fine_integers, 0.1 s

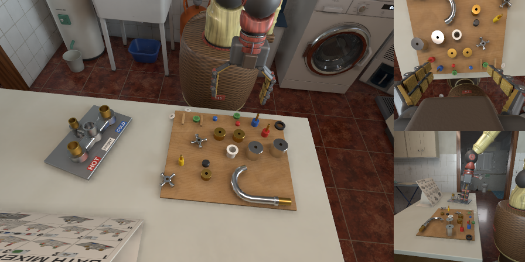R 430 31 171, 13 -1 -99, -4 -100 0, 132. Camera 952 -96 686, -60 1 -80, -5 100 5
42965,3080,17140,31279,-600,2117,13196

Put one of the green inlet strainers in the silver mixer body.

42837,3129,16790,31293,-671,2029,13200
